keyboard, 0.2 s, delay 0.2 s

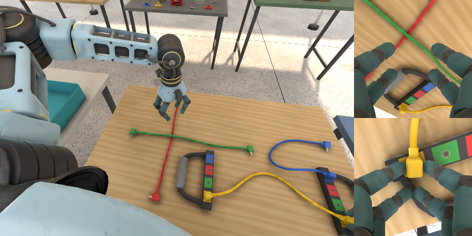R 514 545 40, -16 98 14, 47 -4 88, 18, tips 18 -15 129, 19 19 131, -19 8 130, -19 -8 130. L -17 432 371, 0 100 0, 85 0 52, 41, tips 18 29 131, 19 -29 131, -19 -29 131, -19 29 131. Base. Camera 589, 0 79 62, 100 0 0

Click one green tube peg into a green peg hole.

R> d2 r14 s2 z7 thumb 0 2 1 index 0 -2 1 L> a47 f5 w4 q13
